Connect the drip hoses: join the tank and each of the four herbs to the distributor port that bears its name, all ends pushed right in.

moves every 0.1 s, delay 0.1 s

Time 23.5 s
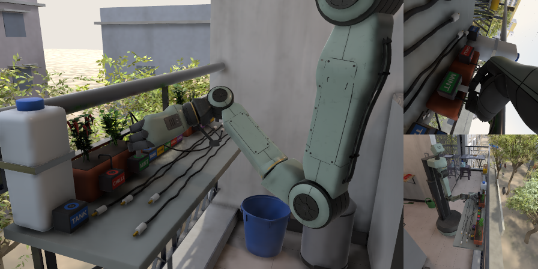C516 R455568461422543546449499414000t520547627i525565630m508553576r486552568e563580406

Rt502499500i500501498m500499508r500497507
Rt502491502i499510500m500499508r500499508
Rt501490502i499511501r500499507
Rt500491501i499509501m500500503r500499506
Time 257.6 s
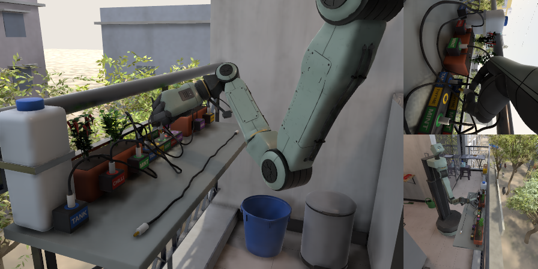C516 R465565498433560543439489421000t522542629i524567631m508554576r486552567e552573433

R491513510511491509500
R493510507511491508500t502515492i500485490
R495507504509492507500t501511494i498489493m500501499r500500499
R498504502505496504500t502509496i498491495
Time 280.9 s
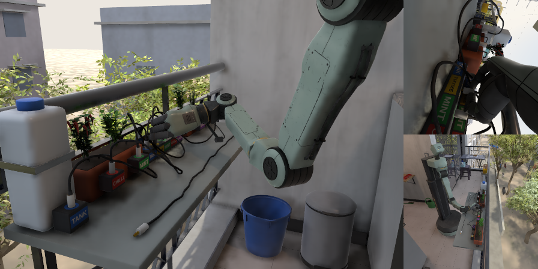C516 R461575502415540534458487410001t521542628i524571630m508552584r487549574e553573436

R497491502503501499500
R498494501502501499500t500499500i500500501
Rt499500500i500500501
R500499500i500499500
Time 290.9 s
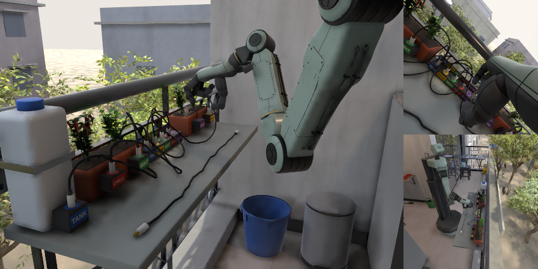C516 R503551513479596517406475522030t522522631i521590633m508553589r487549580e557568447

R528498544507505500500t500510498i501490499
R527499544507505498500i501494499
R527500544507505497500i501495500
R527503544506505497500t500499500i500496500
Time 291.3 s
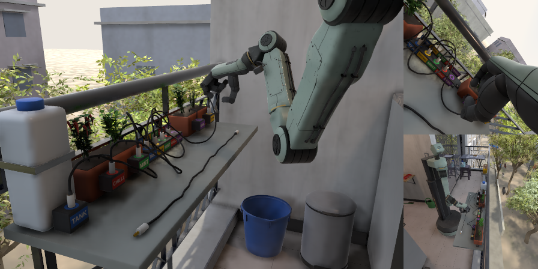C516 R516550533481594528407474526015t522532628i523580630m508553589r487549580e562565453

R527508544506506496500t500500501i500497500
R526514543506506494500t500502500
R523520540506505494500t500504500
R521528535505505493500t501503498i501496498m500500499r500500499
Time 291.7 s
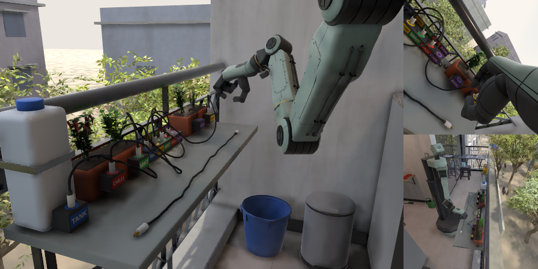C516 R528554553490593536408477531012t522534629i523577631m508553589r487549580e566561460

R518536530505505492500t501500500i500499500m500500501r500499500
R513543523505505491500t500501500i500498500m500500501r500500499
R508546515504504490500i500502501r500500501
R503541507503504489500
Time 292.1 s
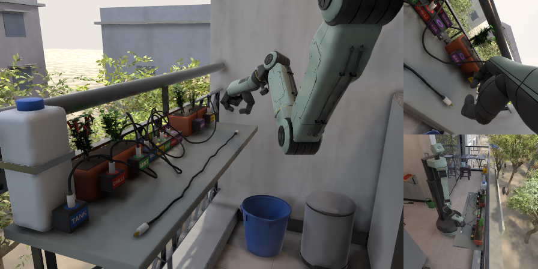C516 R536571565503591542408486536009t523536628i524575630m508552590r487548579e567561459

R500531502503504489500
R499518499502502493500
Rr500500499
hold
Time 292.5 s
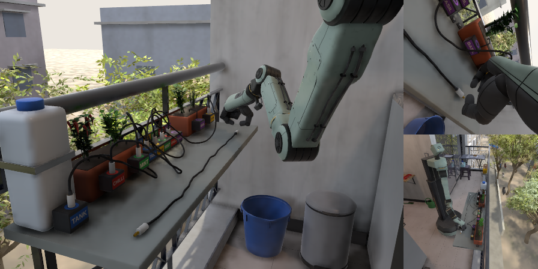C516 R537582567516588544408496540009t522537628i524577631m508553590r487548580e564564455

hold
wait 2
R499500500
R498500500
hold
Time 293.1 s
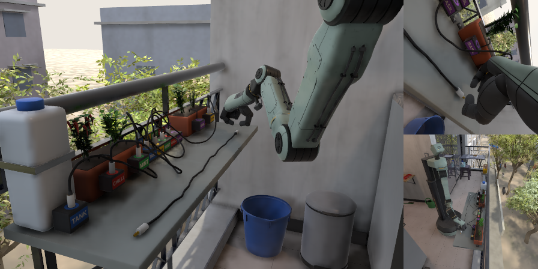C516 R537582567515588545408496540009t522536628i524577631m508553590r487548579e564564455

hold
hold
R500507498
R500514497501499501500
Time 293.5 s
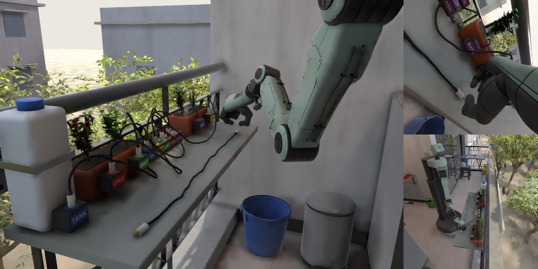C516 R536583566515588544408496540009t522536628i524577631m508553590r487548579e564565454

R500516497501499502500
R500515499501499502500
R500513499
R500510499
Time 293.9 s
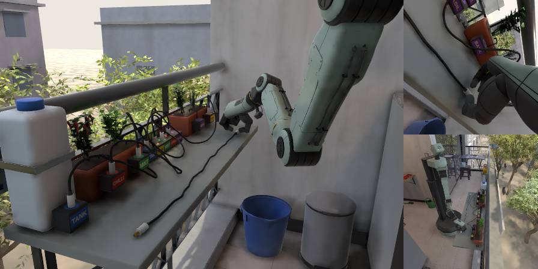C516 R536589566513588546408494538009t522536628i524577631m508553590r487548579e564566452

R500505500
hold
Rt500501501i500498500
Rt500504501i500495500
hold
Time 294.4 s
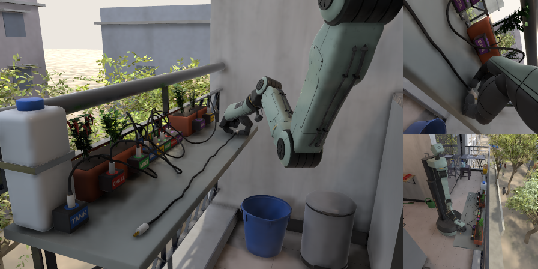C516 R536591566513588546408494538008t522537628i524576631m508553590r487548579e564567451

Ri500495500
Ri501495500
Ri501495500
Rt500498500i500499500
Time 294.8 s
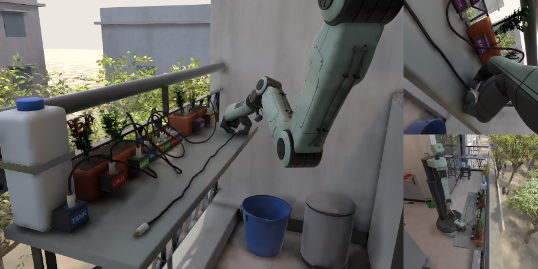C516 R536591566513588546408493538002t522540629i524571631m508553590r487548579e564567451

Rt501505497i501495497m500500498r500500498
Rt502513493i502489493m500499496r500500496
Rt503517491i503485491
Rt502515493i502487493m500500496r500500496
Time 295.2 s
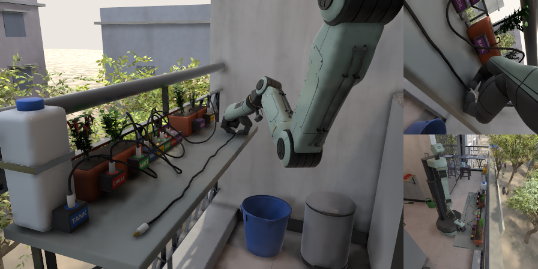C516 R536591566513588546408493538001t522541628i525569630m508552588r487548577e564567451

Rt502514493m500500496r500500497
Rt502511495i502490495m500500496r500500497
Rt502513493i502488493m500500496r500501497
Rt502514492i503487492m500500496r500501497
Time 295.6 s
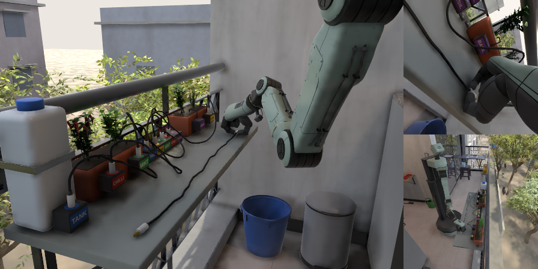C516 R536591566513588546408494538000t522541628i524569630m508552583r487548573e564567451

R500499500t502516491i503485491m500500496r500501497
R499494500499501501500t503514492i503487492m500500497r500501497
R499489500497503502500t502513494i500487493m500501497
R499486501494506503500t502507497i498491495r500501498
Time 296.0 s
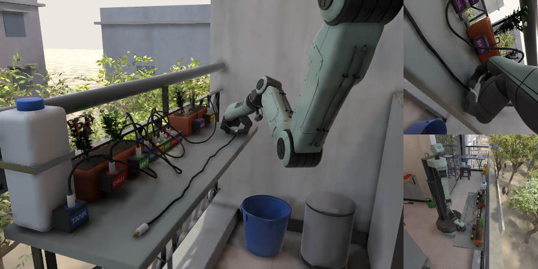C516 R536590565513588545408493539000t521542627i528568630m508552578r487550569e564567451

R500487501491509504500t502505498i499494496m500501498r500502498
R499486501489511505500m500501499
R498484501489511506500r500501500
R498482501489511506500i501494497
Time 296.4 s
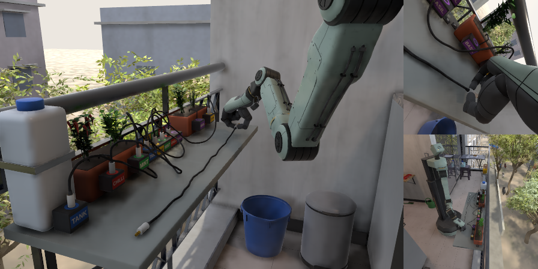C516 R536584565512594532414493551000t522542627i524569630m508554575r487552567e564563456

R498482500489511507500
R497481500490511508500
R496481501490511508500t501507498i501492497
R496481501491511508500
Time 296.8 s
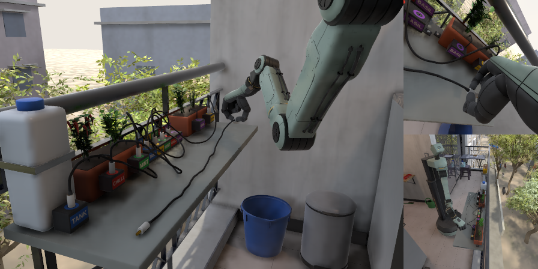C516 R535576565505599515425494566001t522542627i524569630m508554575r486552567e563558463

R496481501491512509500
R496482500491512509500
R496482500492511509500
R495483500492511510500
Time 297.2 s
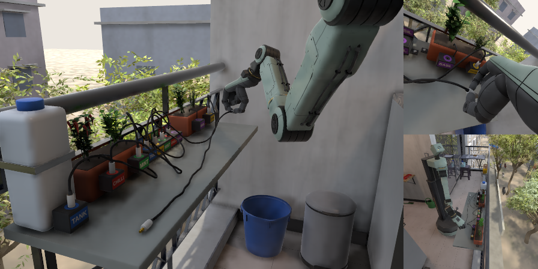C516 R532568564494600501438495579000t522542628i524568631m508554575r486552567e563554468

R493482500493512511500
R491484500494512511500
R490485500494511511500
R488486500494511512500
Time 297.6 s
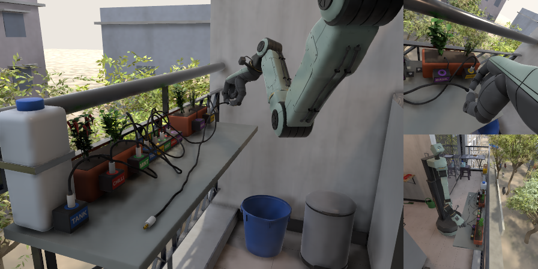C516 R529561564477597493454496589000t522542628i524568631m508554575r486552567e564552470

R487488500495512512500
R485491499496512512500
R484493499496512512500
R483496499496512512500
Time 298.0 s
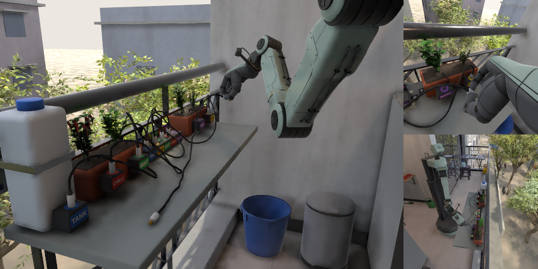C516 R522555564458590491471497596000t522542628i524568631m508554575r486552567e563553469

R482498500497511513500
R481500500498511513500
R481502499499512513500
R482505499499512513500
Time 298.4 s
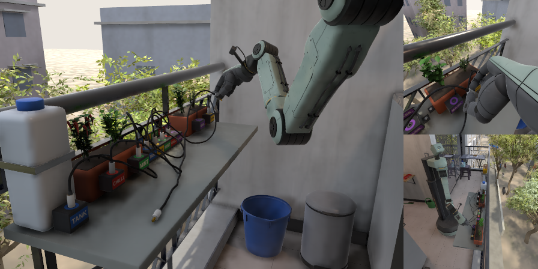C516 R513554564441580495489498599000t522542628i524568631m508554575r486552567e561557465

R482507499500512513500t502508497i502491495
R483510499500513513500t502507497i502492495
R485512499501513513500t502508497i502491495
R487514499502512513500t501507497i501492495
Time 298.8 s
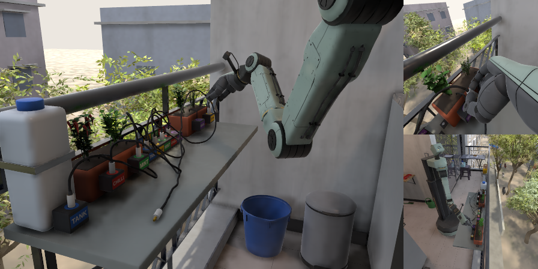C516 R505556564426567507509499600000t522542628i525568631m508554575r486552567e559563456

R489516500502512513500t501508497i501491495
R491515500502513513500t501511495i502489494
R493514499503513513500t501510496
R494513499504512513500t501511495
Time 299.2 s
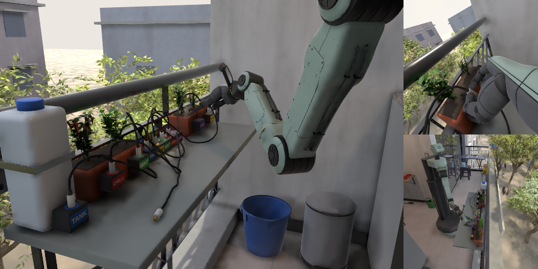C516 R499562565418552524527500596000t522542628i524568631m508554575r486552567e558570444

R495512499505512512500t502513494i502487492
R497509499505512510500t502512495i502488493
R498506499504510509500t503513494i503487492
Rt503512495i503488493
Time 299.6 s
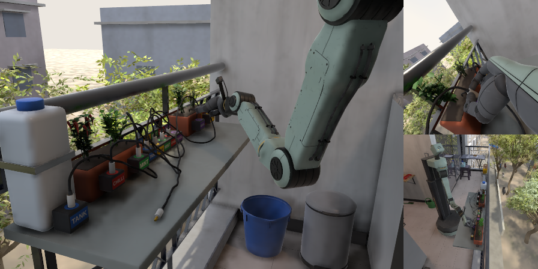C516 R497566565416535542544500590000t521542628i524568631m508554575r486552567e557574434

R499501500501502502500t502509497i502490495
Rt502508497i501491495
R500501500
hold
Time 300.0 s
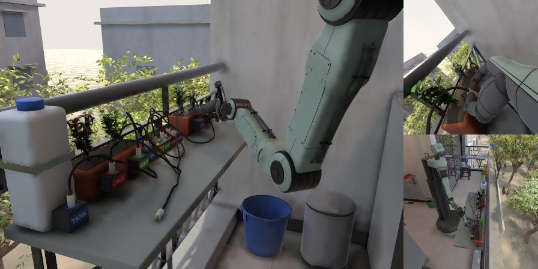C516 R497566565416529547549500587000t521543628i525568632m508554575r486552567e557574432

Ri501490495
hold
hold
hold
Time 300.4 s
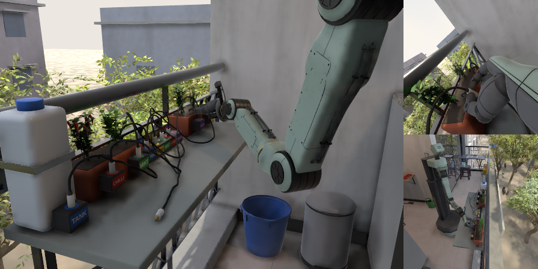C516 R497566565417529547549500587000t521542628i525568632m508554575r486552567e557574432

hold
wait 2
R499503500500500505500
R499505500500500511500
R499506500501500513500
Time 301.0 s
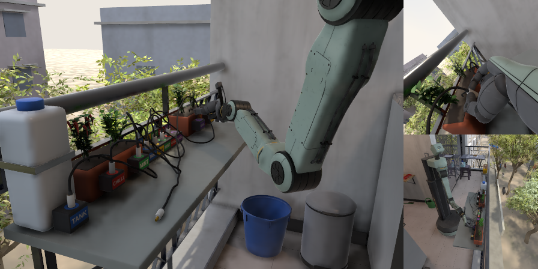C516 R497567565415525547549503587000t521542628i525568632m508554575r486552567e557575432

R499505501501500512500
R500503500500500507500
hold
R500500500
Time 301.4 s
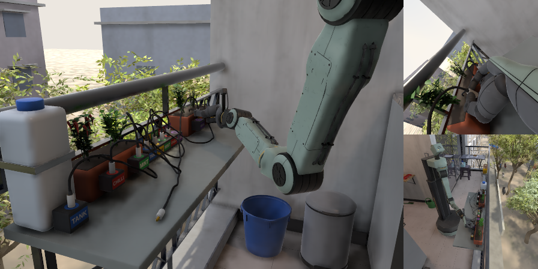C516 R496568566412513547548509587000t521542628i525568632m508554575r486552567e558575431

hold
hold
R500501499
R500502499
R500503499
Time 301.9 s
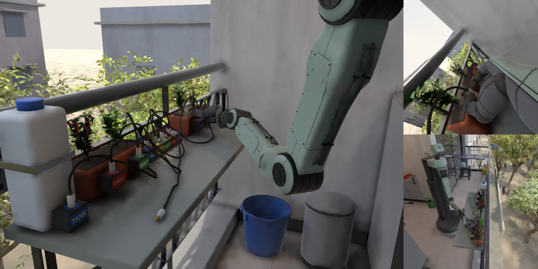C516 R496569566412513547548509587000t521542628i525568632m508554575r486552567e558575431

R500503499
R500504500
R500504500
hold
